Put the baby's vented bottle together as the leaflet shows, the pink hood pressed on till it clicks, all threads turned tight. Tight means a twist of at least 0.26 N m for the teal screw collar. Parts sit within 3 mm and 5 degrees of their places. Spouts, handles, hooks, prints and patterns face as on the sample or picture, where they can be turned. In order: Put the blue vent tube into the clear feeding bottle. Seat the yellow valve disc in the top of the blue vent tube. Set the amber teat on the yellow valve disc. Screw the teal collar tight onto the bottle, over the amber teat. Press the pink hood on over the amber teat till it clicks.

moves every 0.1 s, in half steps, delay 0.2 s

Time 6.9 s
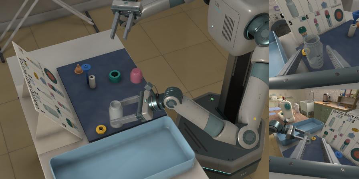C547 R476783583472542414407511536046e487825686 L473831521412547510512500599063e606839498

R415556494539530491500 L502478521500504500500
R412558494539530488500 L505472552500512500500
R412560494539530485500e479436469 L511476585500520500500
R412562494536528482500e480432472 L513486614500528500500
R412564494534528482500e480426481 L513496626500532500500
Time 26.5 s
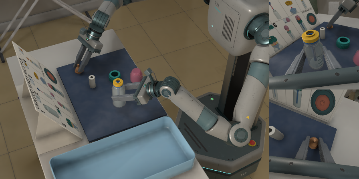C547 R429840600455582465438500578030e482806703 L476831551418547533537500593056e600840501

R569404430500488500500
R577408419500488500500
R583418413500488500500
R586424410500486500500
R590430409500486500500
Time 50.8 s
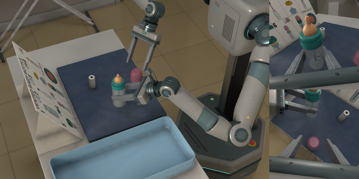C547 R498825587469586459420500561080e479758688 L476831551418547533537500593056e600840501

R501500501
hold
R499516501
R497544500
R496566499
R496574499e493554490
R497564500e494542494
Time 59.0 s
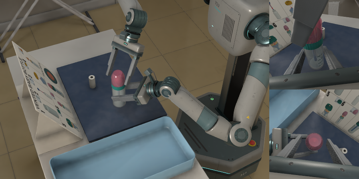C547 R478808549469585458420500560086e483751661 L476832551418547533537500593090e600840501

R519446524 L524484492
R526420533e510450524 L542470485
R532404542 L559458479
R534394546 L570446476
R534398546 L574440474
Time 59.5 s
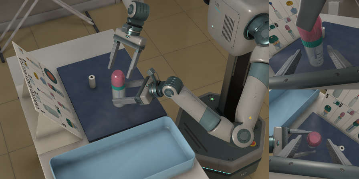C547 R481799552469585458420500560086e484747663 L479829549418547532537500593090e602839499

R528414538 L566444477
R520436528 L552454483
R513462518 L531470491
hold
R503492506
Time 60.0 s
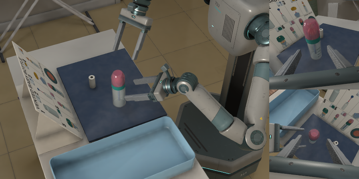C547 R487781560469585458420500560086e487735670 L493819544418547532537500593090e612833491

hold
hold
L503498503
hold
hold
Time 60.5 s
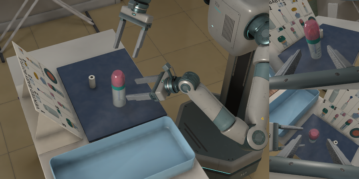C547 R487780560469585458420500560086e487735670 L493818544418547532537500593090e612832491

hold
hold
hold
hold
hold
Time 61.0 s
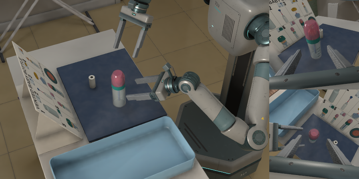C547 R487780560469585458420500560086e487735670 L493818544418547532537500593090e612832491

done
